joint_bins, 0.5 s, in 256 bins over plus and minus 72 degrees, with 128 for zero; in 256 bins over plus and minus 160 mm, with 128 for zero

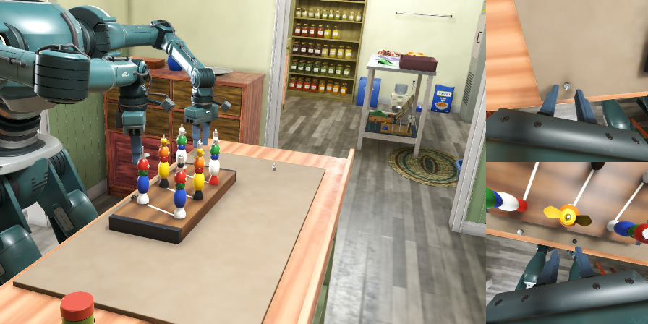R joints 89 19 -97 119 83 -83 76, 322 -8 119, 5 2 -100, 43 -90 0, 31. L joints 97 81 -119 120 80 -71 21, 342 366 55, 0 0 -100, -33 -94 0, 31. Torso joints 404. Base. Camera 877 -997 508, -26 91 -33, 95 29 6

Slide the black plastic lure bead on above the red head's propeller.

119 131 117 124 119 135 131 73 128 128 128 128 128 128 128 73 128 128 128 128
